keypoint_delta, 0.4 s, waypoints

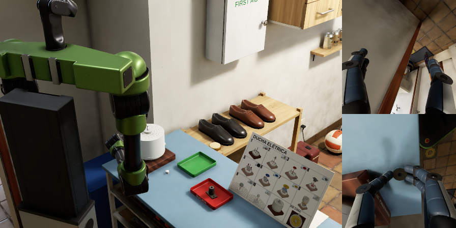R -217 1245 1590, 0 100 0, -83 0 -55, 23, tips 0 -20 145, 12 19 147, -12 20 147. L -855 1017 1924, -21 88 43, -37 33 -87, 126, tips 0 75 145, 12 -74 147, -12 -74 147. Base. Camera 2129, -1 49 87, 100 2 0

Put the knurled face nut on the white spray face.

R500479500487501491511500507t500511496i500493498m500490497 L500500500500500500500500500 B500500500
